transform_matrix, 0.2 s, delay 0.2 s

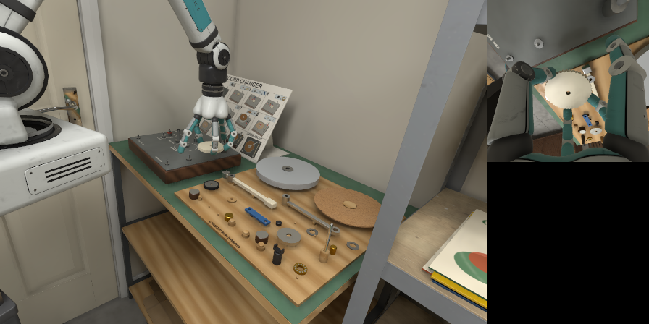R 514 -83 127, 0 -1 -100, -15 -99 1, 72, tips 0 -43 146, 89 -29 145, 25 35 146, -27 37 147, -89 -29 145. Base. Camera -137 -542 436, 81 43 -41, 50 -86 8
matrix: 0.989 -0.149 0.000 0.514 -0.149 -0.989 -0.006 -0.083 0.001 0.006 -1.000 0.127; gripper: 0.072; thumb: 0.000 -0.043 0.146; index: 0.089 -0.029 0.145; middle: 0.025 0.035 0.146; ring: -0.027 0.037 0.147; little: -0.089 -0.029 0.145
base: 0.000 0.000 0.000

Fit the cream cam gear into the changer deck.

matrix: 0.995 0.095 -0.004 0.559 0.095 -0.995 0.003 0.006 -0.003 -0.003 -1.000 0.130; gripper: 0.057; thumb: 0.000 -0.033 0.143; middle: 0.021 0.029 0.144; ring: -0.021 0.027 0.144; little: -0.090 -0.029 0.145
